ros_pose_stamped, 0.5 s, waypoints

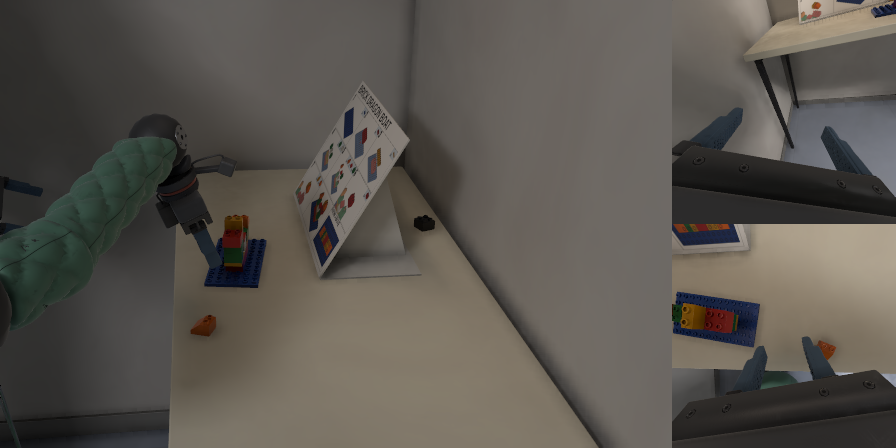R 543 -314 883, 35 -2 -94, -7 -100 0, 50. L 327 241 771, 93 0 -37, -17 -88 -44, 110. Base. Camera 189 -1499 1471, 41 82 -40, 90 -43 3
right_pose: {position: {x: 0.5428, y: -0.3135, z: 0.8835}, orientation: {x: 0.983, y: -0.035, z: 0.180, w: 0.005}}
right_gripper: {position: 0.0498}
left_pose: {position: {x: 0.3274, y: 0.2410, z: 0.7713}, orientation: {x: -0.803, y: 0.201, z: -0.545, w: 0.135}}
left_gripper: {position: 0.1100}
base: {forward: 0.0000, left: 0.0000, turn_left: 0.000}

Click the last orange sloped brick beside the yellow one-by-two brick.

right_pose: {position: {x: 0.4992, y: -0.3650, z: 0.8567}, orientation: {x: 0.936, y: -0.322, z: 0.131, w: 0.048}}
left_pose: {position: {x: 0.3273, y: 0.2410, z: 0.7714}, orientation: {x: -0.803, y: 0.201, z: -0.545, w: 0.135}}
